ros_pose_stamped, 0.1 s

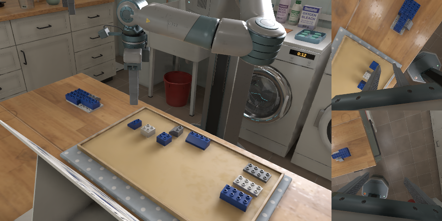R 655 -150 1113, 0 0 -100, 0 -100 0, 128. L 572 372 951, 0 0 -100, -41 -91 0, 44. Base. Camera 848 1099 1390, -40 -75 -53, -89 45 4
right_pose: {position: {x: 0.6546, y: -0.1501, z: 1.1134}, orientation: {x: -1.000, y: 0.000, z: 0.000, w: 0.001}}
right_gripper: {position: 0.1280}
left_pose: {position: {x: 0.5721, y: 0.3718, z: 0.9511}, orientation: {x: -0.977, y: 0.211, z: -0.001, w: 0.001}}
left_gripper: {position: 0.0437}
base: {forward: 0.0000, left: 0.0000, turn_left: 0.000}

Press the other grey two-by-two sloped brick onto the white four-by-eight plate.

right_pose: {position: {x: 0.6544, y: -0.1501, z: 1.1136}, orientation: {x: -1.000, y: 0.000, z: -0.001, w: 0.001}}
left_pose: {position: {x: 0.5487, y: 0.4135, z: 0.9529}, orientation: {x: -0.951, y: 0.308, z: -0.001, w: 0.000}}
